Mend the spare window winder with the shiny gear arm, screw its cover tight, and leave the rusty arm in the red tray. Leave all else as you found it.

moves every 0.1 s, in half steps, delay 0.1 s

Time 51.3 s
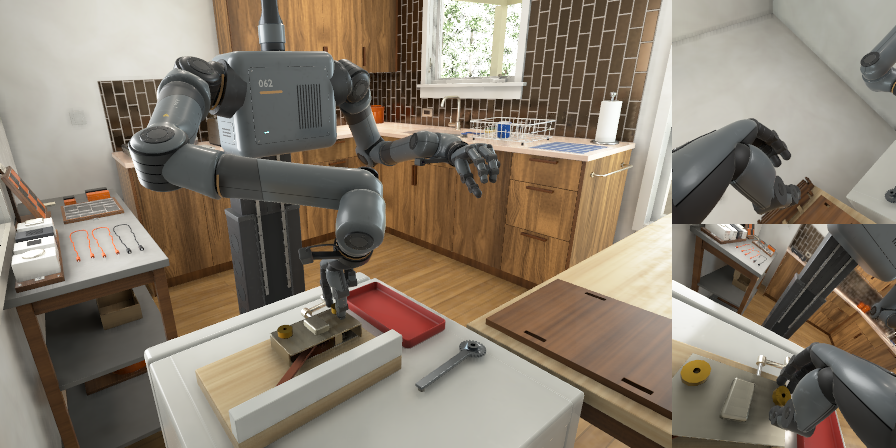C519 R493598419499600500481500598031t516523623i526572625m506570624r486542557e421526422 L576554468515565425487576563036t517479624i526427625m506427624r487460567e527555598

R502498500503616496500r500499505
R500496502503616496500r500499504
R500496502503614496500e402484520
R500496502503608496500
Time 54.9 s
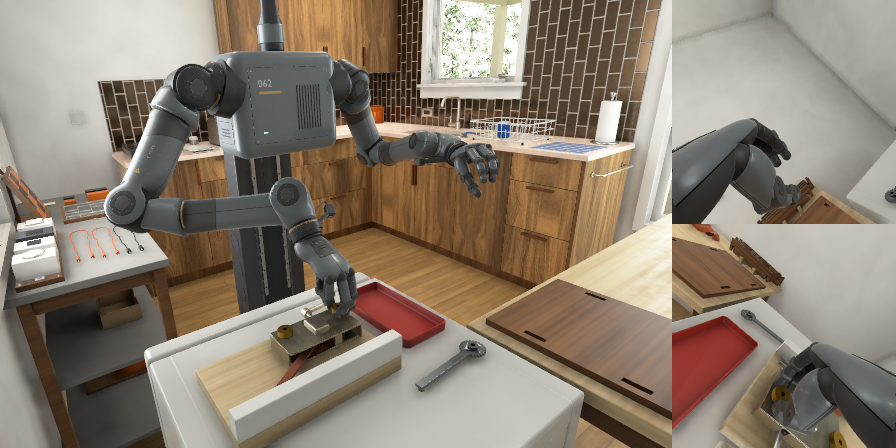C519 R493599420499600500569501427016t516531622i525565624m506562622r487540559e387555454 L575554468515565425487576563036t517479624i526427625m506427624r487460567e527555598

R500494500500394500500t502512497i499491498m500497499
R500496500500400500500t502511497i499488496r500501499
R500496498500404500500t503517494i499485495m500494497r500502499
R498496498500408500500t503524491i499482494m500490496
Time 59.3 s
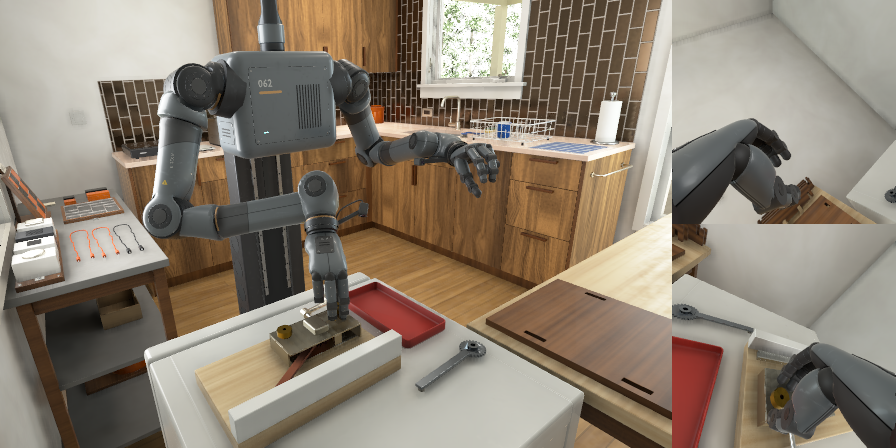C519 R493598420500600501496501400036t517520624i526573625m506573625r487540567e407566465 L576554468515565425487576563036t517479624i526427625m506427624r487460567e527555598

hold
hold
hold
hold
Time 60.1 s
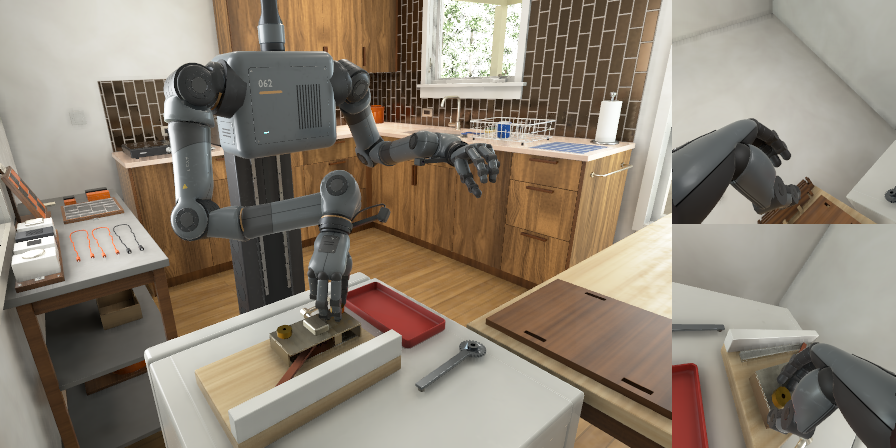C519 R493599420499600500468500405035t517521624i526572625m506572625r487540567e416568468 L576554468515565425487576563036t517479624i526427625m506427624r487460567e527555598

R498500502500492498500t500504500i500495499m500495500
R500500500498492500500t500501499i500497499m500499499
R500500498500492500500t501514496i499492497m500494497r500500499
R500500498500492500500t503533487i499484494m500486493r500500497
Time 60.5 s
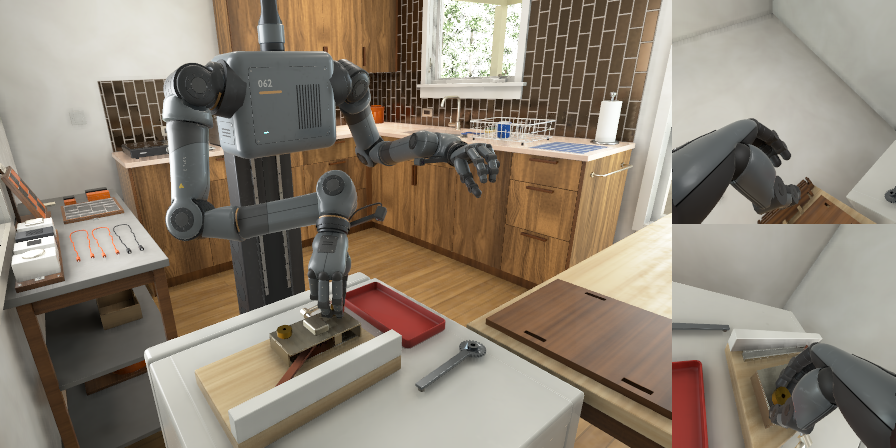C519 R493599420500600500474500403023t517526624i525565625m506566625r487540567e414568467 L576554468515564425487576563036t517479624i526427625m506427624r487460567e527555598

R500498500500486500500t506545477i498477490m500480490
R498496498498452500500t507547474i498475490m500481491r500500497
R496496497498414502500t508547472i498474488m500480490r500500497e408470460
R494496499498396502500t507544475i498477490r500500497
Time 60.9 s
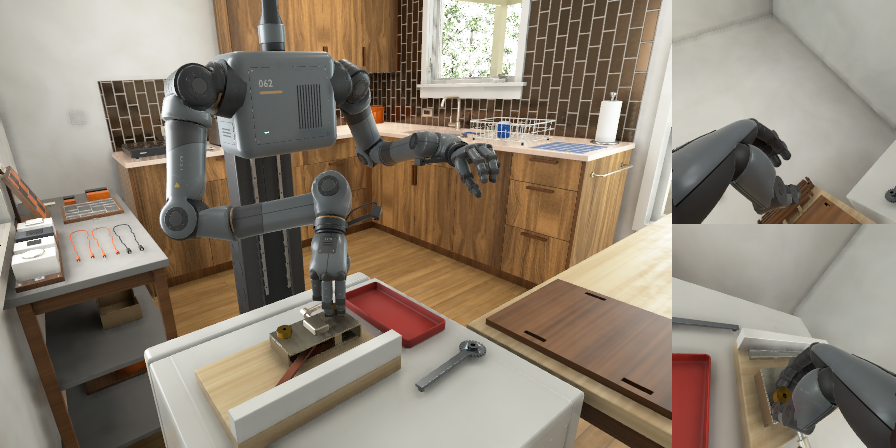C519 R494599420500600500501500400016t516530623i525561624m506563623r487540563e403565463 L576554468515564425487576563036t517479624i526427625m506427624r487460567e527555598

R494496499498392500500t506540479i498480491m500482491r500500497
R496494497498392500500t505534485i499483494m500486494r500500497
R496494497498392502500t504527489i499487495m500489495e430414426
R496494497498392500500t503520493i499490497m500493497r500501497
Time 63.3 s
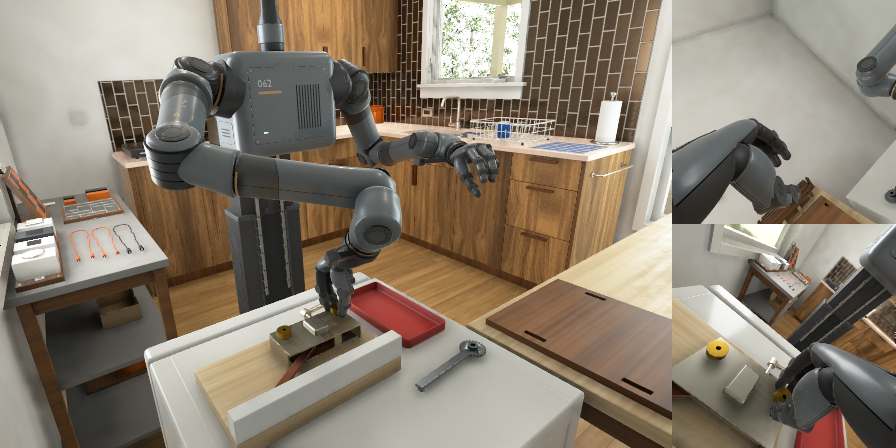C519 R492598419500600500440500580018t517529624i525562625m506564624r486543556e430525422 L575553468515565425487576563036t517479624i526427625m506427624r487460567e527555598

R504500503500492498500t500499500i500501500m500501500
R504498503500492498500t500499500i500502500m500502500
R502498502500514500500t499498499i500502499m500503499
R502496500500560500500t499498500i500503500m500503500
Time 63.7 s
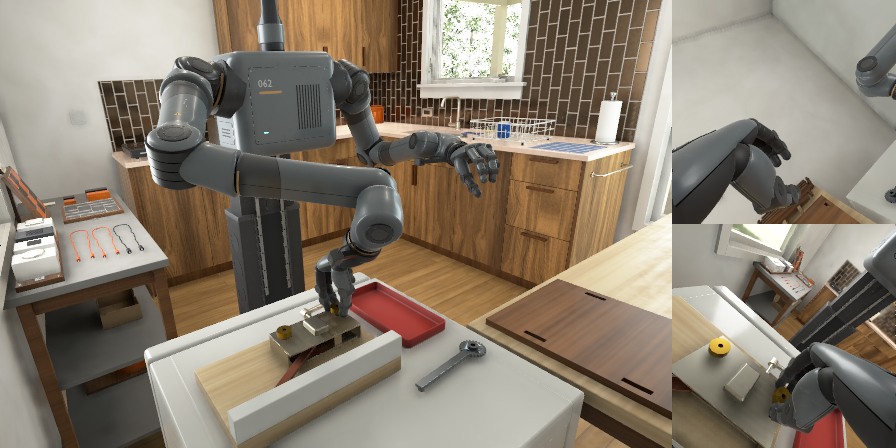C519 R493598419500600500437500577021t518527624i525564625m506565624r486543556e430525422 L575554468515565425487576563036t517479624i526427625m506427624r487460567e527555598

R498496500500598498500t499493499i501509499m500508500r500499503
R496496497502612498500i501510500m500506501r500499505e416506499
R496498497502614498500t500496500i501507500r500500506
R498498498502614498500i500501500r500499505
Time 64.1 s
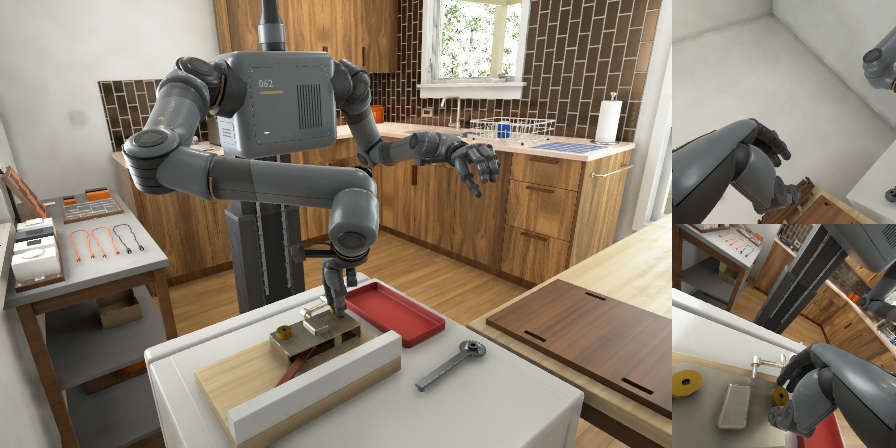C519 R493597419500600499502501600036t517520623i526574625m506572624r487542560e414526422 L576553468515564425487576563036t517479624i526427625m506427624r487460567e527555598

R498500502503614496500r500499505e397496515
R498498502503612496500r500498504
R498498502503608496500
R500500502501600496500e424502531
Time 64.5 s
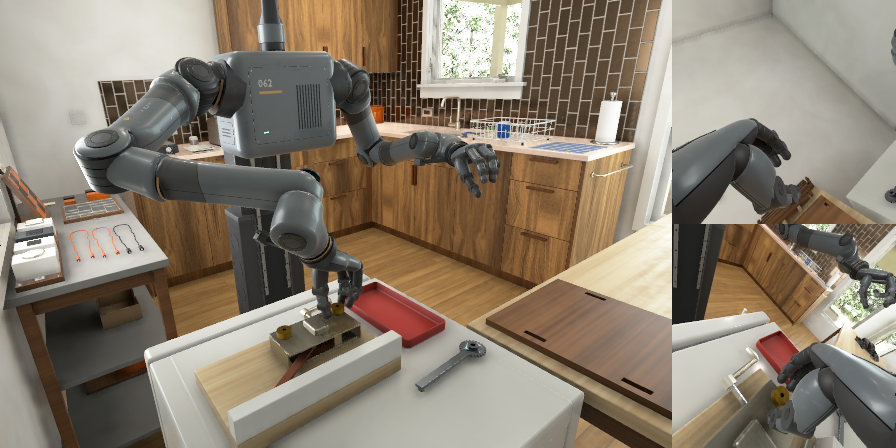C519 R492598419499600500576501565036t517520624i526574625m506573625r487541566e393525427 L576554468515565425487576563036t517479624i526427625m506427624r487460567e527555598

R499500504501594496500r500500501e436524542
R501498506503592496500e450548553
R503498507502592498500
R503500505500596498500
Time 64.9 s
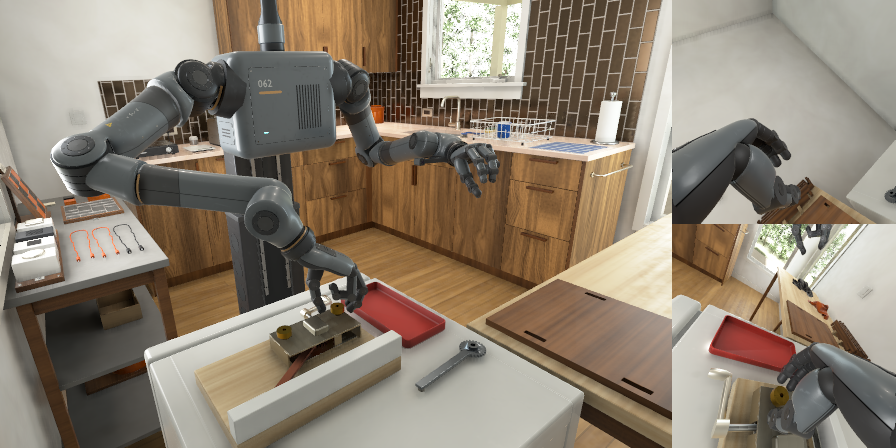C519 R492598419499600501600501508036t517520624i526573625m506573625r487540567e384530434 L576554468515565425487576563036t517479624i526427625m506427624r487460567e527555598

R502502502498604498500
R502502500498610498500
R502500498498612500500
R502502498500614500500e582584568
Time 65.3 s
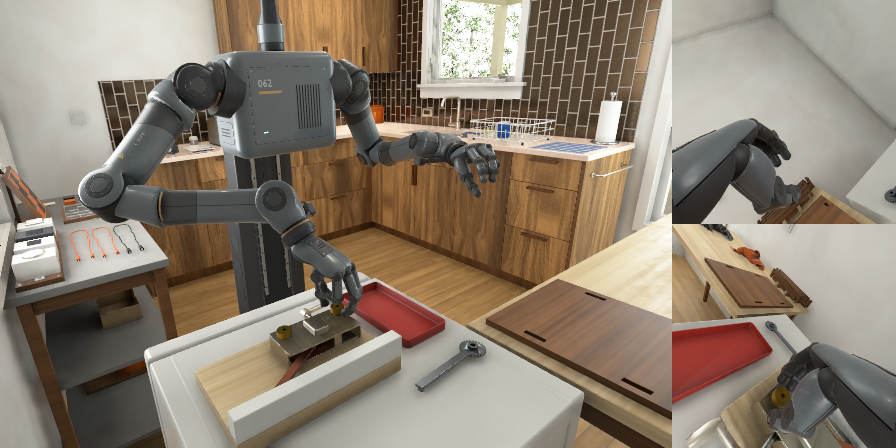C519 R493598420500600501570500429036t517520624i526573625m506573625r487541567e388555454 L575553468515565425487576563036t517479624i526427625m506427624r487460567e527555598

R502506500500614500500
R502508500500614500500
R500506500500614500500e619540545
R502502500500584502500
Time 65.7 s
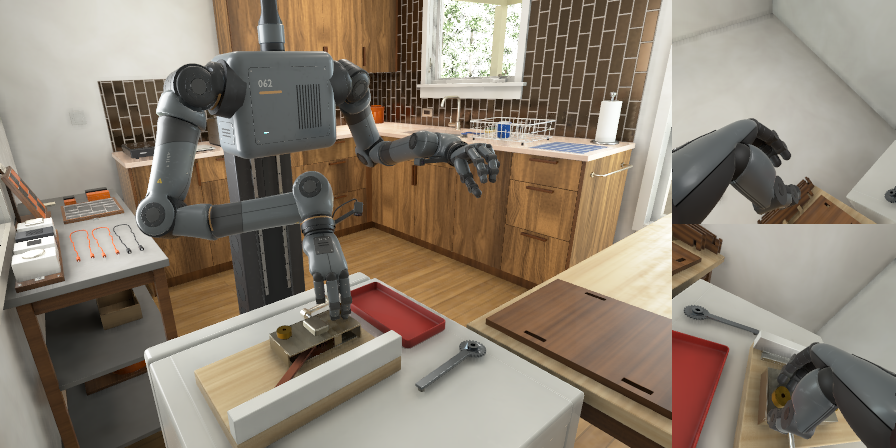C519 R493598420501600501505501400036t517520624i526573625m506573625r487541567e404565464 L576554468515565425487576563036t517479624i526427625m506427624r487460567e527555598

R502500502500540502500
hold
hold
hold
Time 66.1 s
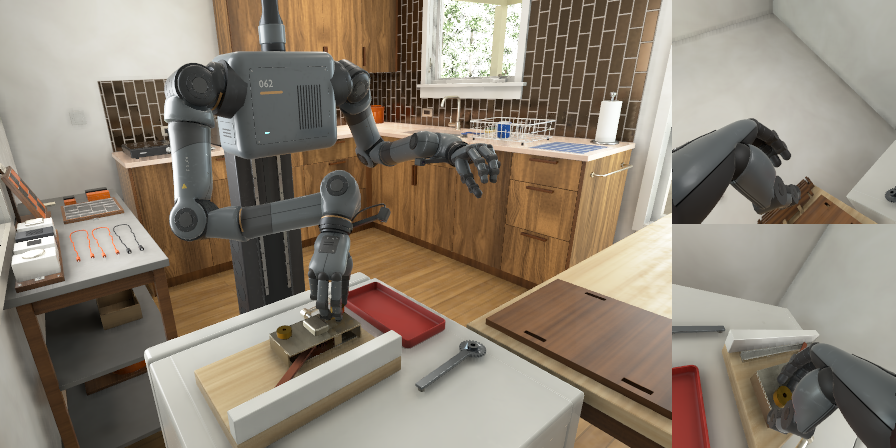C519 R493599420501600500467500406036t517520624i526573625m506573625r487541567e416568467 L576554468515565425487576563036t517479624i526427625m506427624r487460567e527555598

hold
R502500500500496502500t500504500i500497500m500497500
R500500498500494502500t500509500i499491500m500491500
R498500498500492500500t500505499i500498499m500498499
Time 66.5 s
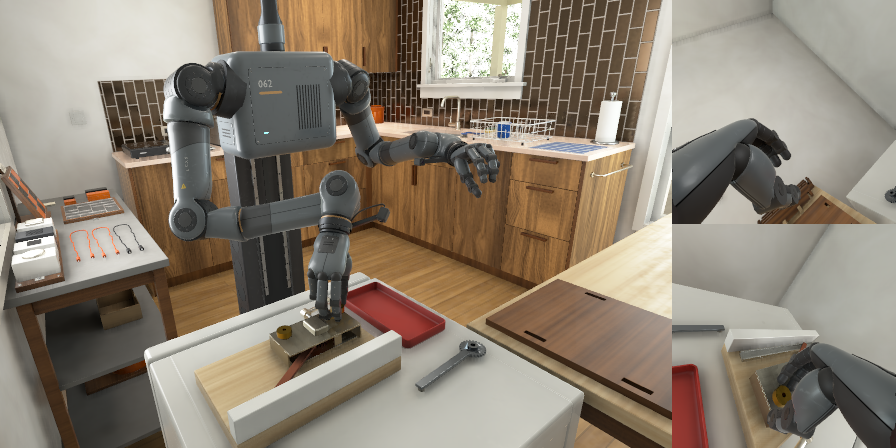C519 R493599420500600500469500405033t517522624i526572625m506571625r487541567e416568467 L576554468515565425487576563036t517479624i526427625m506427624r487460567e527555598

R498500498500492500500t502522494i499489498m500490497r500500498
R500500500500492500500t500499500i500497500m500497500r500499500
R500498498500492500500t500497501i500498501
R498498498500492500500t500507499i500499500m500498500
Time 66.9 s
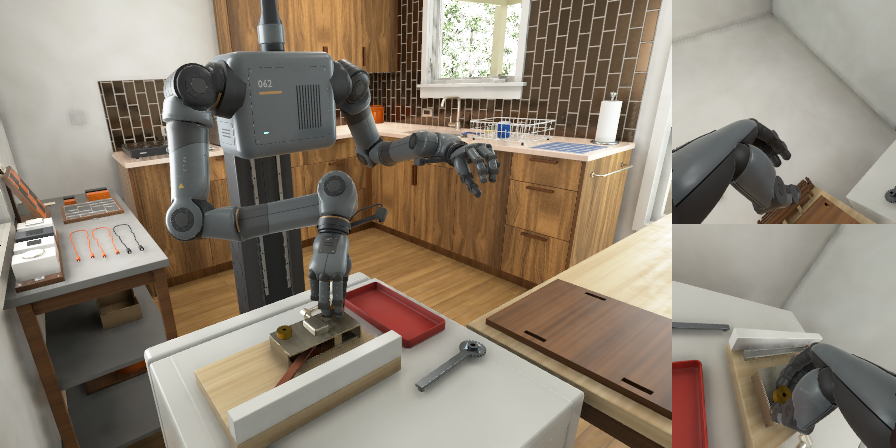C519 R493599420500600500474500404019t517529623i525565624m506565623r487540566e414568467 L576554468515564425487576563036t517479624i526427625m506427624r487460567e527555598

R498500500500484500500t503530489i499488496m500489495r500501498
R500500500500450500500t506546476i498479491m500480489r500500497
R498498500498414500500t507547472i498477490m500478488e410470463
R496496499498396500500t507547472i498476489m500476487r500500497
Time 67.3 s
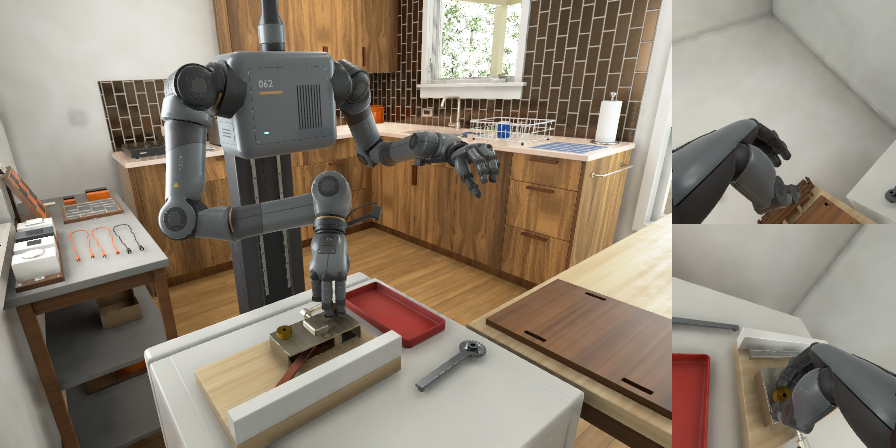C519 R494599420499600500492500400016t518530623i525563624m506564624r487540565e409566465 L576554468515564425487576563036t517479624i526427625m506427624r487460567e527555598

R496496497498392500500t506545474i498476490r500500497
R496496497498392502500t505542477i498478491m500477489e413426437
R498496498498394502500t504538481i499482493m500481491r500500497
R498496498500394500500t503531486i499485494m500484493
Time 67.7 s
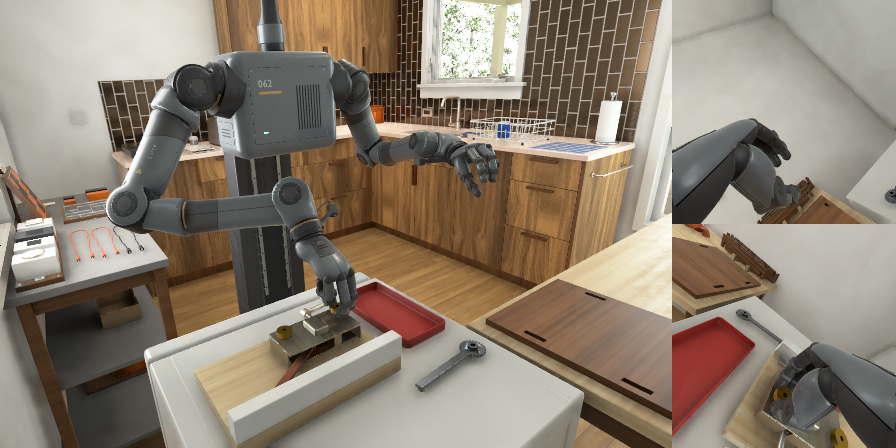C519 R493599420499600500572500430015t518531623i525563624m506564624r487540561e385550450 L576554468515564425487576563036t517479624i526427625m506427624r487460567e527555598

R498496498500394500500t502524491i499489497m500487495r500500497
R499496496498398500500t501519493i499491497m500490496r500501497
R499496494498404500500t501515495i499493498m500491497
R499496494500408500500t500514496e538438445
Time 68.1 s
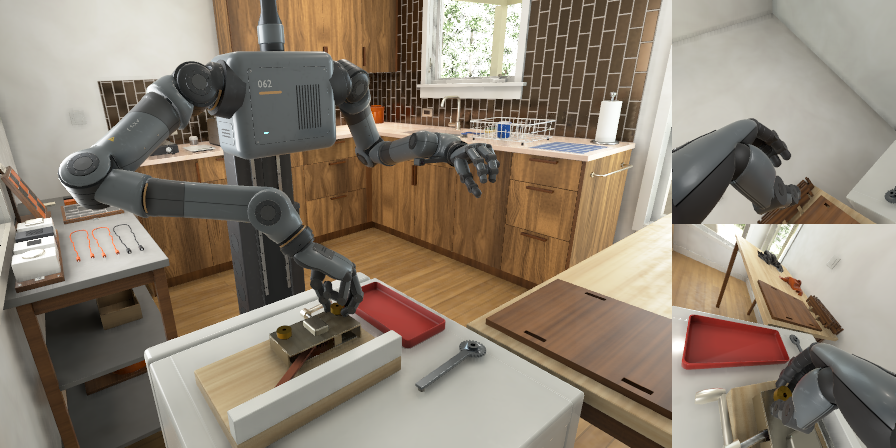C519 R493599420499600499600501492017t518531623i525563624m506564624r487540558e383534437 L575554468515565425487576563036t517479624i526427625m506427624r487460567e527555598

R500496492500408502500t501517495i499491498m500489496r500502499
R501496494500404502500t502526490i499487495m500485493
R501496494500400502500t502530488i499485495m500484493
R501496494500394500500t502529488
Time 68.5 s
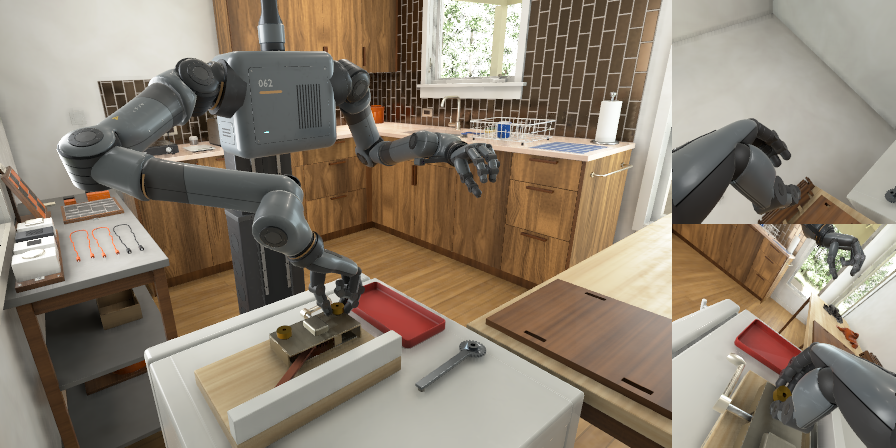C519 R492599420499600500576501565016t518531623i525563624m506564624r486543556e397526425 L576554468515564425487576563036t517479624i526427625m506427624r487460567e527555598

R503494496498390500500t502530488i499485495m500483492
R502490498498392502500t502529488m500483492
R502484498497392504500t502527489i499486495m500484492
R502478500497392504500t502525490i499488496m500485493
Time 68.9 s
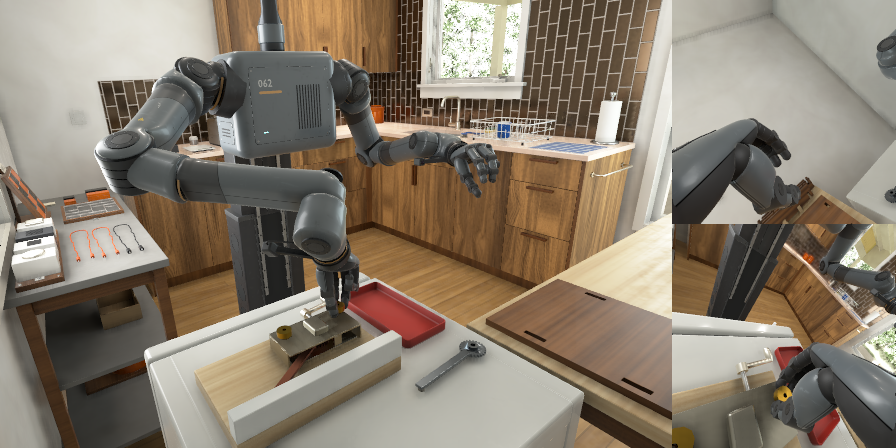C519 R492597419501600500506500600016t517531623i525563624m506564624r486543556e417526422 L576554468515565425487576563036t517479624i526427625m506427624r487460567e527555598

R502472502498392502500t503523492i499489497m500486494e579476492
R502474502500412502500t502522492i499490497m500487494
R502484500500454502500
R500496500500486502500t502520493i499491497m500488495
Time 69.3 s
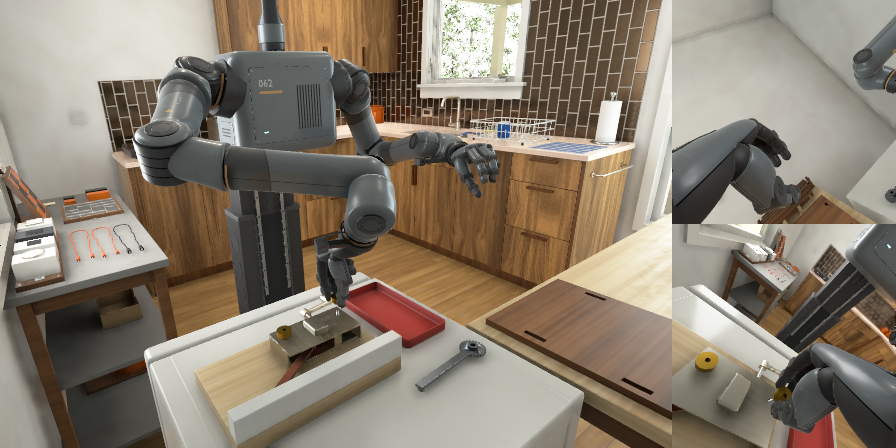C519 R493592419501600500445500584016t517530623i525563624m506564624r486543556e427523421 L576554468515565425487576563036t517479624i526427625m506427624r487460567e527555598

Rt502519494
Rm500489495
R498498500500506500500t502519494i499492497
R493498496500518500500
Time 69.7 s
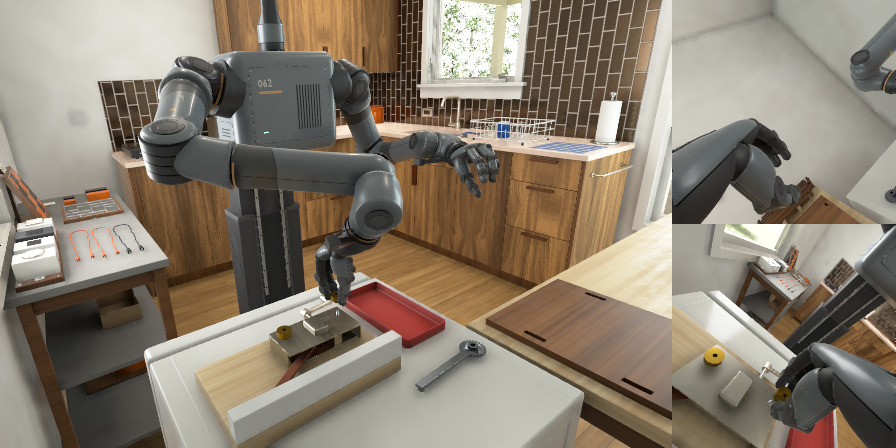C519 R493592419500600500440500580017t517530623i525563624m506564624r486543556e428522421 L575554468515565425487576563036t517479624i526427625m506427624r487460567e527555598

R482500490500536500500t502522492i499491497m500488495
R471502482500558500500t503526490i499489496m500486494
R462500476500580498500t503528489i499488496m500485493
R453500472502596498500t503530488i499487496m500484493e395492503
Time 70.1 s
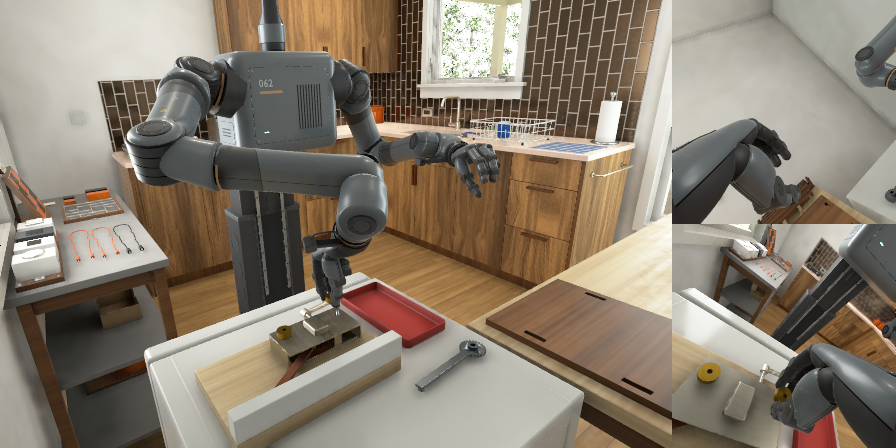C519 R489592416500600500470500595016t517530623i525563624m506564624r486543556e416523421 L576554468515565425487576563036t517479624i526427625m506427624r487460567e527555598

R449500469502606498500e383484510
R449500469502608498500t503529488i499487495e379480522
R447498469500610498500t503527489m500485493e377470531
R449500471501608496500t503525491i499489496m500486494e384462539
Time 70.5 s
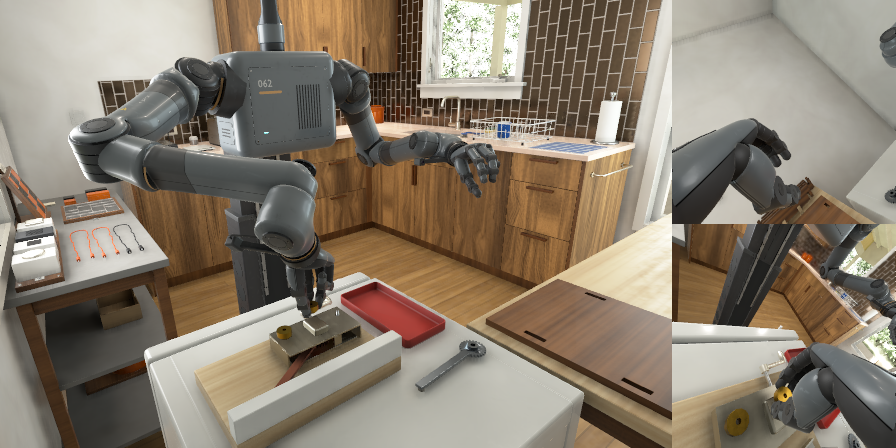C519 R479593411499600500538500593016t517530623i525563624m506564624r486543556e397520423 L575554468515565425487576563036t517479624i526427625m506427624r487460567e527555598

R449500471501608496500t503523492i499490497m500487494e397450542
R449500471503610496500e409440544
R453500472501602496500t503522492i499491497e428436540
R460500477500588498500t502521493m500488495
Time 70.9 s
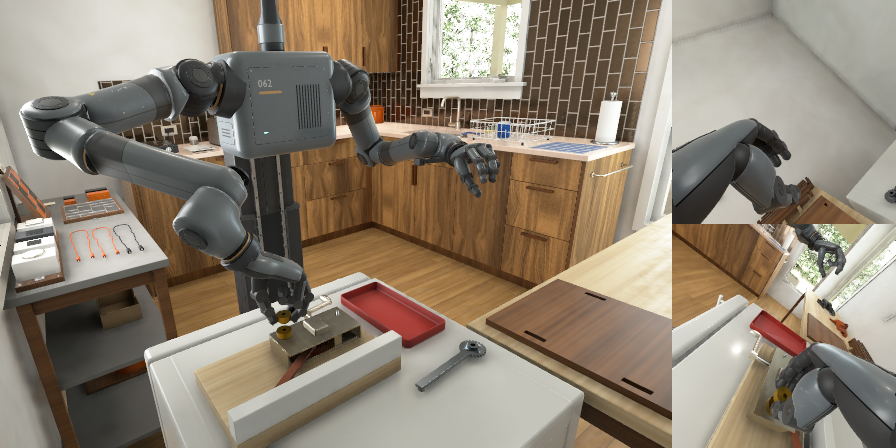C519 R467593403499600500596501527017t517530623i525563624m506564624r486543556e372507434 L575554468515565425487576563036t517479624i526427625m506427624r487460567e527555598

R467500483500576498500e460472533
R470504486501572496500e458512542
R468512485501572496500t502522492e459544549
R469522483500566498500e467564548
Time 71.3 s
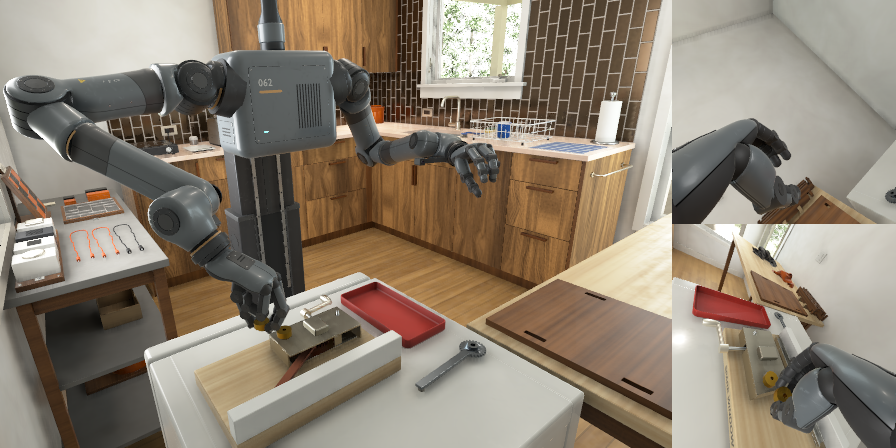C519 R460593399499600500597501475017t517530623i525563624m506564624r486543556e365504440 L576554468515564425487576563036t517479624i526427625m506427624r487460567e527554598

R475536484500554500500t503524491i499489496m500487494
R484546488500536500500t503526490i499488496m500485494
R493550492498518500500t503527490
R498544498m500485493
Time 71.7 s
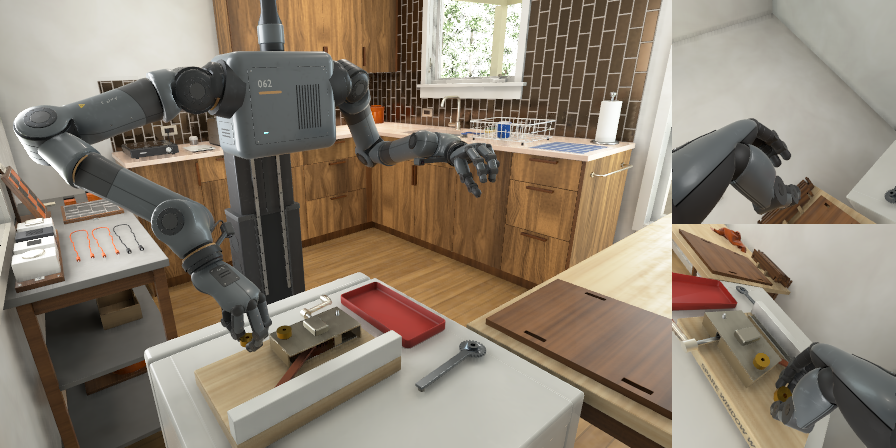C519 R454600397500600501580500439016t517530623i525563624m506564624r486543556e361518448 L575553468515565425487576563036t517479624i526427625m506427624r487460567e527555598

R498532500t503526490
R498516500t503525491i499489497m500486494
R500506500t502524491i499490497m500487494
Rt502523492
